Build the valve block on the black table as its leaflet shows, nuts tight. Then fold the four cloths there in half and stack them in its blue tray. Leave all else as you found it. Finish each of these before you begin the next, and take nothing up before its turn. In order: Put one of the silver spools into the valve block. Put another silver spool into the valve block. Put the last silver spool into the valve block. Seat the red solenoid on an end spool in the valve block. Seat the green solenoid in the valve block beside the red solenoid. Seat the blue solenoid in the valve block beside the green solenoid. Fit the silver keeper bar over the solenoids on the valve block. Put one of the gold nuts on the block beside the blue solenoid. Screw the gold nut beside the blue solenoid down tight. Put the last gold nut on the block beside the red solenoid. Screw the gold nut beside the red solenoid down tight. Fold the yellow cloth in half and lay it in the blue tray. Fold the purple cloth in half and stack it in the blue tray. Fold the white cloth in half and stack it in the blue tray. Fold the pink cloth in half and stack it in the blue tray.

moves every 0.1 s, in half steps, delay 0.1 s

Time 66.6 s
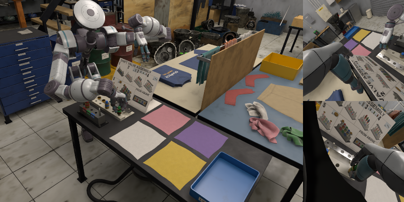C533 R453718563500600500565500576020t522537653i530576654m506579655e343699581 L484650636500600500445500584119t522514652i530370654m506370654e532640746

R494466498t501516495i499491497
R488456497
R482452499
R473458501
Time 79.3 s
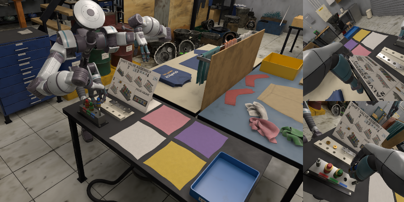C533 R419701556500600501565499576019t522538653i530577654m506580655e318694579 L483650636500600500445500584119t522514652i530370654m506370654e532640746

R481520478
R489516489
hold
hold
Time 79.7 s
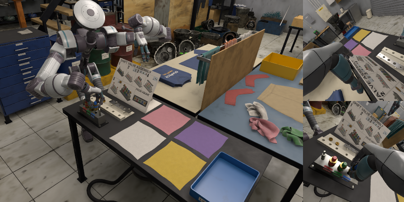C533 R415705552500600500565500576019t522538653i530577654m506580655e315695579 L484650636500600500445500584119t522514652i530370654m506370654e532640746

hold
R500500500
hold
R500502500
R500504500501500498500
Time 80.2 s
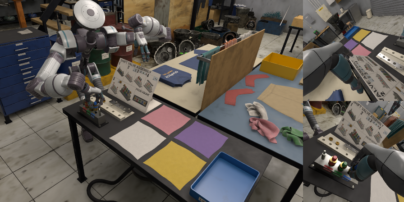C533 R415705552500600500565500576019t522538653i530577654m506580655e315695579 L484650636500600500445500584119t522514652i530370654m506370654e532640746

R498504499503500497500
R498504499503500497500
R498502499503500497500
R500504500
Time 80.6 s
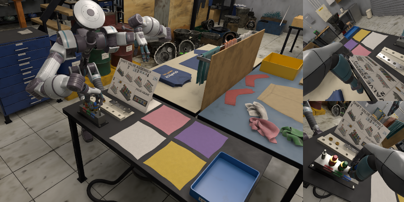C533 R415706552502600502565497576019t522538653i530577654m506580655e314696580 L484650636500600500445500584119t522514652i530370654m506370654e532640746

R500504500
R500506500m501492497
R500506500
R500508500
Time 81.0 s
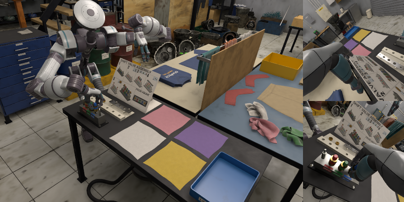C533 R415707552503600502565497576019t522538653i530577654m506580655e314697580 L484650636500600500445500584119t522514652i530370654m506370654e532640746

R500508500
R500508500
R500508500
R500508500
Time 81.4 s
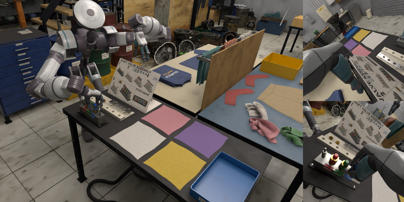C533 R415709552503600502565497576019t522538653i530576654m506580655e314698580 L484650636500600500445500584119t522514652i530370654m506370654e532640746

R500508500
R500506500
R500504500
hold
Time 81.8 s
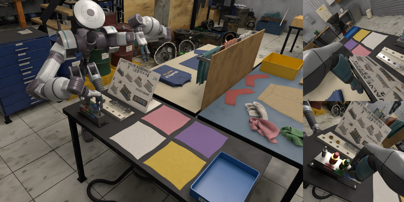C533 R415711552503600502565497576019t522538653i530576654m506580655e314698581 L484650636500600500445500584119t522514652i530370654m506370654e532640746

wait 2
Rt501508498i500496498m500496498
Rt500501500i500499500m500499500
Rt500499500i500501500m500501500
R499500502
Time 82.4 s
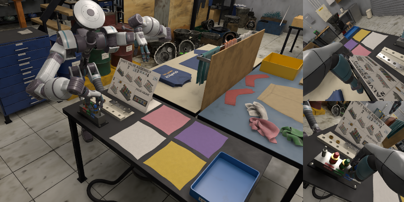C533 R415711552503600502565497576021t522537653i530577654m506580655e314699581 L484650636500600500445500584119t522514652i530370654m506370654e532640746

Rt500500499i500501500m500501500
Rt500499500i500502500m500501500
Rt500495500i500505500m500505500
Rt500491500i500509500m500508500
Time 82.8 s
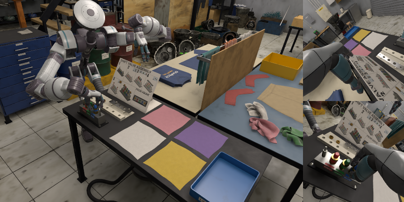C533 R415711552503600502565497576024t522536653i530578655m506582655e313699581 L484650636500600500445500584119t522514652i530370654m506370654e532640746

Rt500489500i500511500m500510500
Rt500489500i500512500m500510500
Rt500493500m500506499
hold
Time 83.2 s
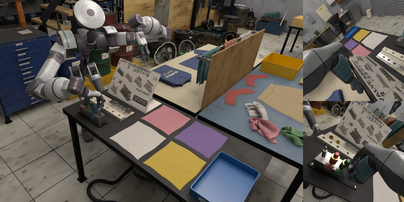C533 R415711552503600502565497576046t521525653i530590655m506592655e313699581 L484650636500600500445500584119t522514652i530370654m506370654e532640746

Rt500499500
hold
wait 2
R500490500
R500476500
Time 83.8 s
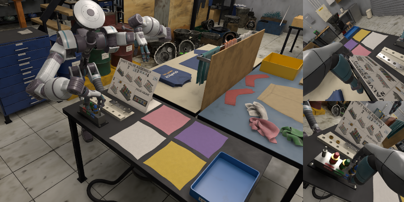C533 R415711552503600502565497576054t521521653i530595655m506595654e313699581 L484650636500600500445500584119t522514652i530370654m506370654e532640746

R500452500e503472490
R500438500
R500438500
R503454503e503466490
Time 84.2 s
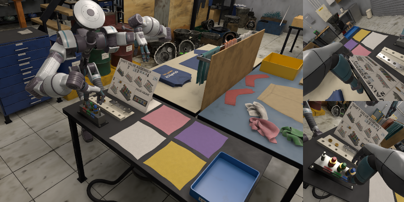C533 R415701552503600502565497576054t521521653i530595655m506595654e314694579 L484650636500600500445500584119t522514652i530370654m506370654e532640746

R514474516499500502500e496466491
R529490533e504478493
R546500552498500501500
R559500564498500501500
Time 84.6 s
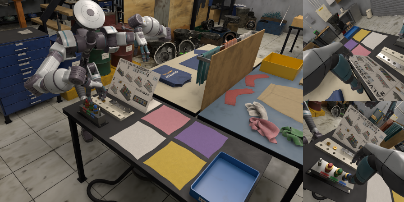C533 R419696556502600502565498576054t521521653i530595655m506595654e315688577 L483650636500600500445500584119t522514652i530370654m506370654e532640746

R564500571498500501500
R562502571499500502500
R556504563
R551510557500500500500e532508503
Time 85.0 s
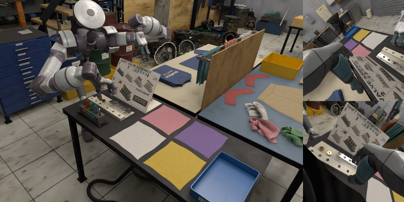C533 R432697570500600500565500576054t521521653i530595655m506595654e323690577 L484650636500600500445500584119t522514652i530370654m506370654e532640746

R548518554
R546528552
R544536551
R544542551
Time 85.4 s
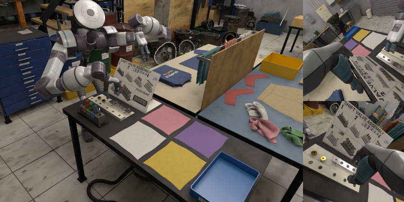C533 R441701581500600500565501576054t521521653i530595655m506595654e330693578 L483650636500600500445500584119t522514652i530370654m506370654e532640746

R539542546
R533538540
R522528527
R514518518
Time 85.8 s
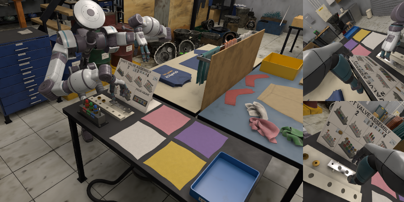C533 R449709589499600500565501576054t521521653i530595655m506595654e335698580 L484650636500600500445500584119t522514652i530370654m506370654e532640746

R508508508
hold
R500500500
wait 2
Re489482493
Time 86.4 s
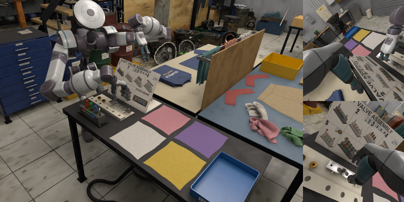C533 R450710591500600500565500576054t521521653i530595655m506595654e336700581 L484650636500600500445500584119t522514652i530370654m506370654e532640746

Re479458484
Re473440478
Re475436479
Re476436481
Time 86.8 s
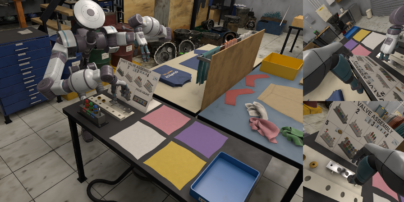C533 R450710591500600500565501576054t521521653i530595655m506595654e333693578 L484650636500600500445500584119t522514652i530370654m506370654e532640746

R500500500e479436484
Re481436487
Re480434488
Re486434490
